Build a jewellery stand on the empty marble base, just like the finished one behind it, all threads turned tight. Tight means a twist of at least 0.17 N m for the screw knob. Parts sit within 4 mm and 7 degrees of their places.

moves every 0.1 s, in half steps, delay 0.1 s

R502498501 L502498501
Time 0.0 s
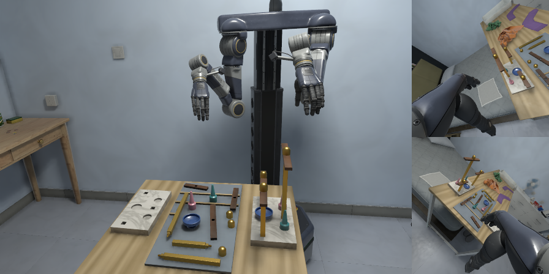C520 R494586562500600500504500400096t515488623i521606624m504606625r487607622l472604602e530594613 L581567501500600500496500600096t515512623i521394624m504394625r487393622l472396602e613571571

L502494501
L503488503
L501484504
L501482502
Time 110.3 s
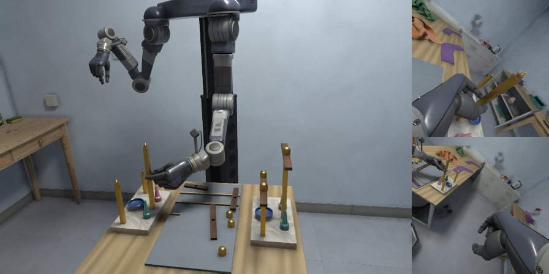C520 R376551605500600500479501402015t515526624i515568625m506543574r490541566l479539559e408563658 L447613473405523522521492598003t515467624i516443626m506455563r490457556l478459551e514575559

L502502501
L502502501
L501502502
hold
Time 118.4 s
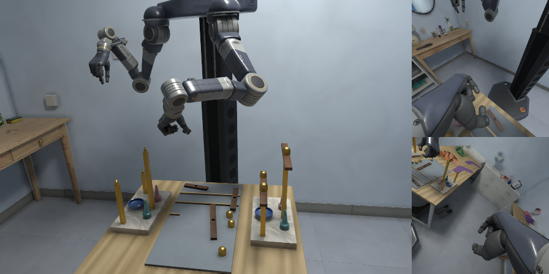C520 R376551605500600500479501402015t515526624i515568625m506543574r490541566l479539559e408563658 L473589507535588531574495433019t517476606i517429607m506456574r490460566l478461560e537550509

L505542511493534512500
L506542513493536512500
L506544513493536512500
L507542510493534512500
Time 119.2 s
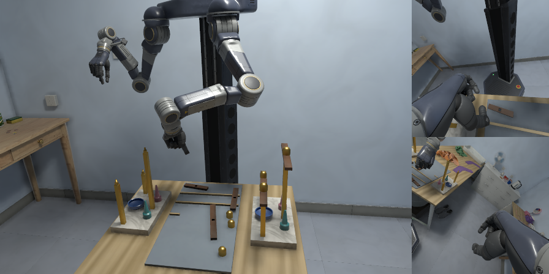C520 R376551605500600500479501402015t515526624i515568625m506543574r490541566l479539559e408563658 L475611510526597504526498403019t517476606i517429607m506456574r490460566l478461560e534552509

L507542509498534515500e494500500
L507544509500534515500e493500498
L508544508502534514500
L507544509502534514500
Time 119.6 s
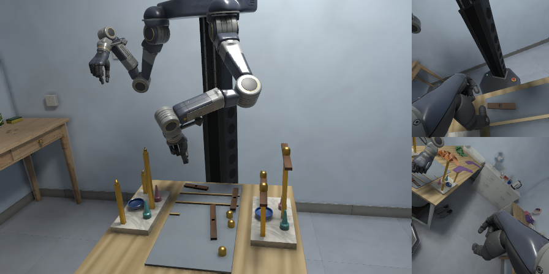C520 R376551605500600500479501402015t515526624i515568625m506543574r490541566l479539559e408563658 L476621512515599499500499400019t517476606i517429607m506456574r490460566l478461560e533553510

L507544509502536514500
L508542508504534513500
L508542508503532512500
L506542507503530510500
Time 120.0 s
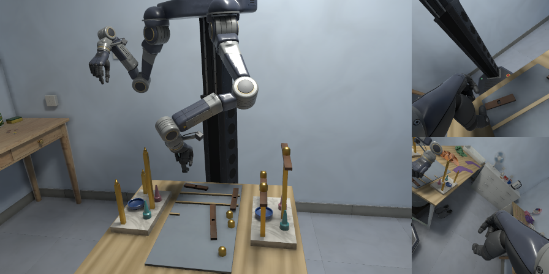C520 R376551605500600500479501402015t515526624i515568625m506543574r490541566l479539559e408563658 L477631513504600499474500404019t517476606i517429607m506456574r490460566l478461560e531555511

L504538505502518508500
L503530503501508504500
L502518501
L502504501500500500500
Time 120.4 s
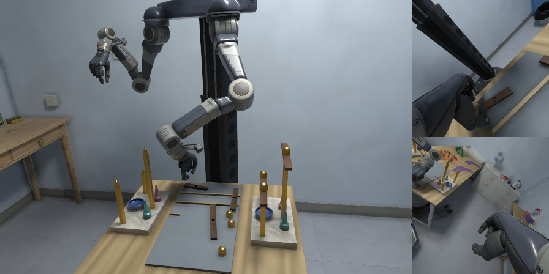C520 R376551605500600500479501402015t515526624i515568625m506543574r490541566l479539559e408563658 L477638514500600500462500407019t517476606i517429607m506456574r490460566l478461560e529556511

hold
hold
hold
L500512500
L501528502500498500500
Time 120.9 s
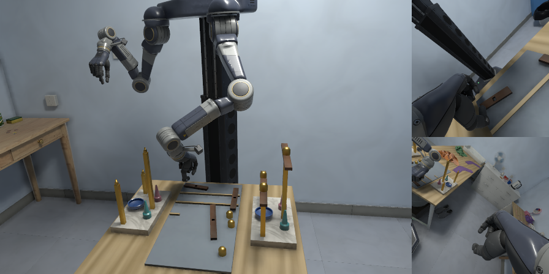C520 R376551605500600500479501402015t515526624i515568625m506543574r490541566l479539559e408563658 L477639514500600500462500408019t517476606i517429607m506456574r490460566l478461560e528556512

L501540504
L502546501e476506503
L502536499
L502518499
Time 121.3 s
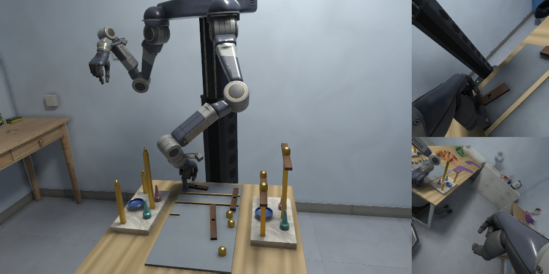C520 R376551605500600500479501402015t515526624i515568625m506543574r490541566l479539559e408563658 L477647514500600500463500407019t517476606i517429607m506456574r490460566l478461560e524558513

L501506502
hold
hold
hold
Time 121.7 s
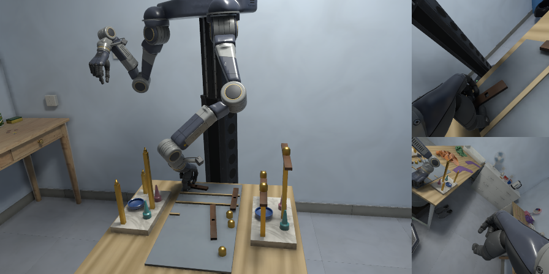C520 R376551605500600500479500402015t515526624i515568625m506543574r490541566l479539559e408563658 L477650514500600500463500407018t517476606i517430607m506456574r490460566l478461560e523558513

hold
Lt500496501i500504501
hold
Lt500496500i500505500
Li501505500
Lt501498499i501505500
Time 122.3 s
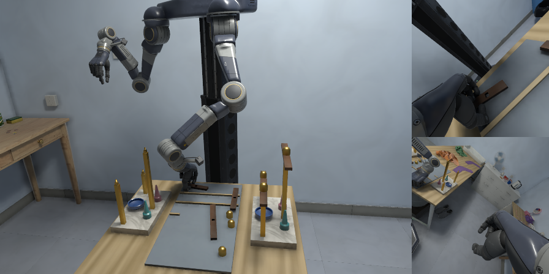C520 R376551605500600500479501402015t515526624i515568625m506543574r490541566l479539559e408563658 L477649514500600500463500407013t517473607i517433608m506456574r490460566l478461560e523558513

Lt501498500i501505500
L502500501t500497500i500505500
Lt500501500i500501500
Lt500499499i500502499m500500499r500500499l501500499
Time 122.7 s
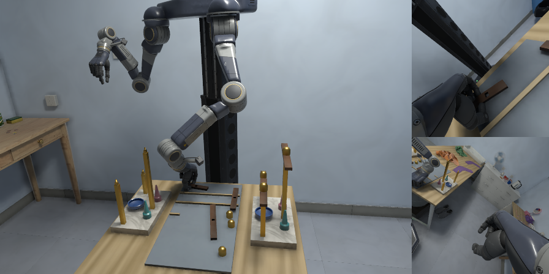C520 R376551605500600500479501402015t515526624i515568625m506543574r490541566l479539559e408563658 L477649514500600500463500407008t517471607i518439608m506456574r490460566l478461560e523558513

Lt500497498m500500497r500500497l501500497
L502498501t500495498i500504498
L502486499i501504499m500500497r500500497l501500497
L500470500500498500500t500497499m500500497r500500497
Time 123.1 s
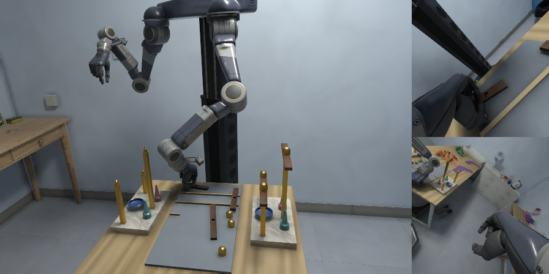C520 R376551605500600500479501402015t515526624i515568625m506543574r490541566l479539559e408563658 L477649514500600500463500407007t518470606i518438608m506456571r490460563l479461557e523558513

L498448501500490500500i501505498m500500497l500500498
L495432497500480500500m500500497r500500497l500500498
L485444492500472500500
L476466488500466500500m500500497r500499498l500499498
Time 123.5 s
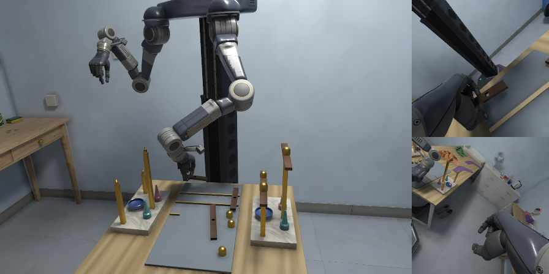C520 R376551605500600500479501402015t515526624i515568625m506543574r490541566l479539559e408563658 L476637514500600500473500404007t518469606i518438608m506456567r490460560l479461554e529557512

L469480486500464500500e497496497
L467482486500464500500
L467482486500464500500m500499499r499499499l500499499
L470482488500464500500
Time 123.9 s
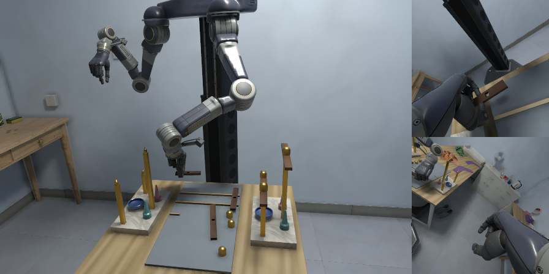C520 R375551605500600501479501402015t515526624i515568625m506543574r490541566l479539559e408563658 L469632510500600500500500400007t518469606i518438608m506456565r490459558l479460553e530556512

L472482487501464502500
L469482486501464502500
L469482486500464500500
L469482486498464501500
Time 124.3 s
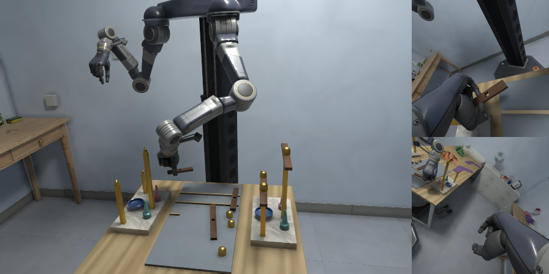C520 R376551605500600500479501402015t515526624i515568625m506543574r490541566l479539559e408563658 L462629507500600500528500404007t518469606i518438608m506455564r490458558l478459552e530557513

L469482486498464501500e504500501
L469480486500464500500
L469480486500464500500
L469482486499464502500
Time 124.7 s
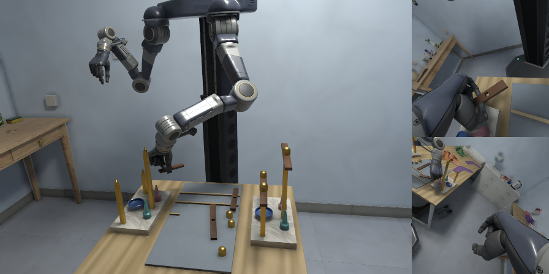C520 R376551605500600500479501402015t515526624i515568625m506543574r490541566l479539559e408563658 L454624504501600500554500416007t518469606i518438608m506455564r490458558l478459552e530557514

L469482486499464502500
L472482487500466500500
L470482488500466500500
L469482486500464500500
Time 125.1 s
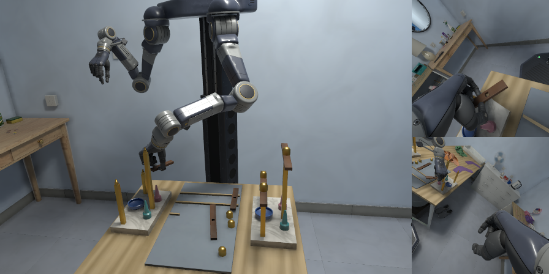C520 R376551605500600500479501402015t515526624i515568625m506543574r490541566l479539559e408563658 L446620500500600500577500436007t518469606i518438608m506455564r490458558l478459552e530559516

L469480486500464500500e501502502
L469480486498464501500
L469482486498464501500
L470482488501464502500
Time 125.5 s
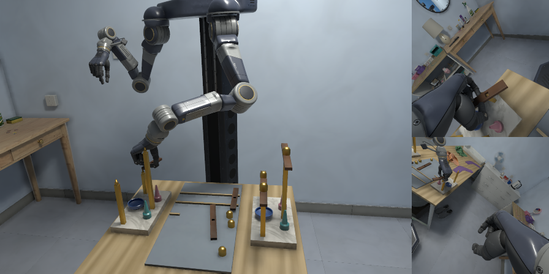C520 R376551605500600500479501402015t515526624i515568625m506543574r490541566l479539559e408563658 L439617497501600500590499457007t518469606i518438608m506455564r490458558l478459552e530560517

L472490489501466502500
L476500490500472500500
L486514494498482501500
L495524497498492501500
